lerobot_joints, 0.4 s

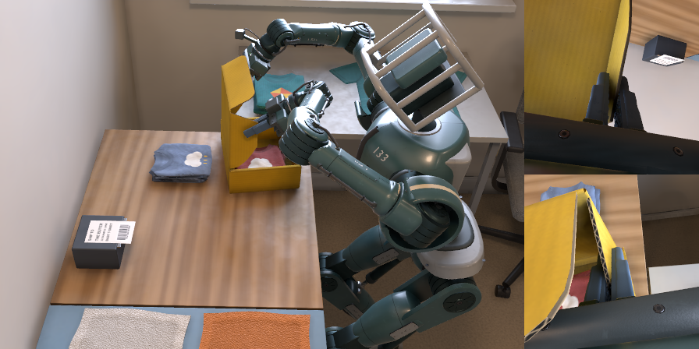R joints 112 84 -92 117 -96 73 28, 471 -378 218, 61 7 -79, 10 -99 0, 3. L joints 118 -16 -97 95 62 -96 114, 427 -150 222, 85 4 -53, -5 100 -1, 8. Torso joints 258. Base. Camera 432 1168 1220, -3 -75 -66, -100 1 3
{"right_j1.pos": 112.5, "right_j2.pos": 84.4, "right_j3.pos": -92.2, "right_j4.pos": 116.9, "right_j5.pos": -96.1, "right_j6.pos": 73.1, "right_j7.pos": 28.3, "right_grip.pos": 2, "left_j1.pos": 117.6, "left_j2.pos": -15.6, "left_j3.pos": -97.3, "left_j4.pos": 95.3, "left_j5.pos": 61.8, "left_j6.pos": -96.2, "left_j7.pos": 113.8, "left_grip.pos": 7, "t1.pos": 257.8, "forward.pos": 0.0, "left.pos": 0.0, "turn_left.pos": 0.0}

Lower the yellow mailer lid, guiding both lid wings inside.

{"right_j1.pos": 112.4, "right_j2.pos": 84.0, "right_j3.pos": -92.3, "right_j4.pos": 116.7, "right_j5.pos": -95.9, "right_j6.pos": 73.6, "right_j7.pos": 28.5, "right_grip.pos": 3, "left_j1.pos": 117.2, "left_j2.pos": -16.6, "left_j3.pos": -97.4, "left_j4.pos": 94.0, "left_j5.pos": 61.4, "left_j6.pos": -95.7, "left_j7.pos": 113.2, "left_grip.pos": 15, "t1.pos": 257.7, "forward.pos": -0.2, "left.pos": 0.0, "turn_left.pos": 0.0}
